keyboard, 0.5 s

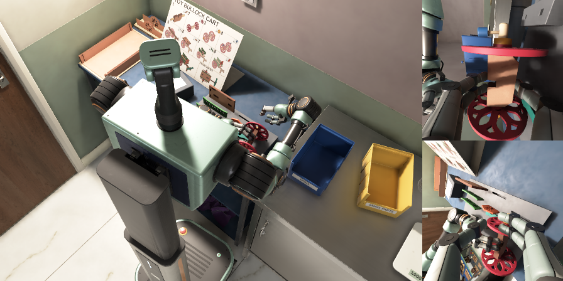R 236 1202 931, -54 74 41, 75 64 -16, 19, tips 0 -18 146, 12 17 147, -12 18 147. L 170 1280 870, 87 6 -49, -5 100 3, 42, tips 0 44 145, 12 -15 146, -12 -14 146. Base. Camera 1367, 0 83 56, 100 0 0

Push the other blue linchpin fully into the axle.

R> a48 r13 s93 e16 j1 L> d1 i1 x15
